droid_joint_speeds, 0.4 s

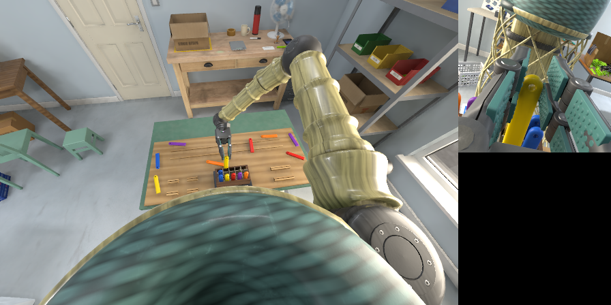R joints 99 20 33 92 -6 -103 32, 508 -109 230, -99 12 0, 12 99 5, 21. Torso joints 833. Base. Head -15 57. Camera 119 -19 849, 53 -14 -83, -26 -97 0

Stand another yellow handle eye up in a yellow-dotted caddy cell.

[-0.16, -0.01, 0.00, 0.00, -0.09, 0.14, -0.04, 1.00, 0.020, 0.000, 0.000, 0.000, 0.00, 0.00]
